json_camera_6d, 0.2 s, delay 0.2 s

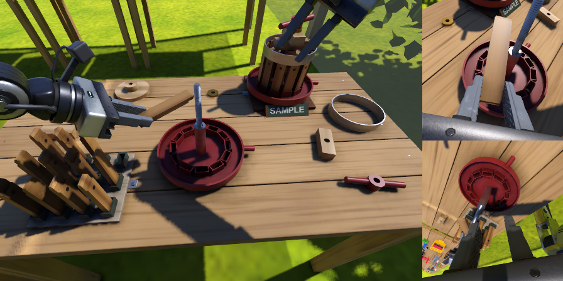R 149 -168 364, -49 63 61, 69 70 -16, 32. L -145 -51 422, 64 7 76, 53 68 -51, 27. Base. Head -3 49. Camera 467, 0 -65 -76
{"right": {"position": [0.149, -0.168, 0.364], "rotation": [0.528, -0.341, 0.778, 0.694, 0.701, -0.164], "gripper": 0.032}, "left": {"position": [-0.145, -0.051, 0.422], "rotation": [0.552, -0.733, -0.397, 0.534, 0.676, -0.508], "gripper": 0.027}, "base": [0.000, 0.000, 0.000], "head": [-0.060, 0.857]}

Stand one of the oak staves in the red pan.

{"right": {"position": [0.097, -0.176, 0.363], "rotation": [0.291, -0.503, 0.814, 0.774, 0.623, 0.108], "gripper": 0.032}, "left": {"position": [-0.158, -0.084, 0.393], "rotation": [0.334, -0.732, -0.593, 0.476, 0.674, -0.564], "gripper": 0.000}, "base": [0.000, 0.000, 0.000], "head": [-0.062, 0.856]}
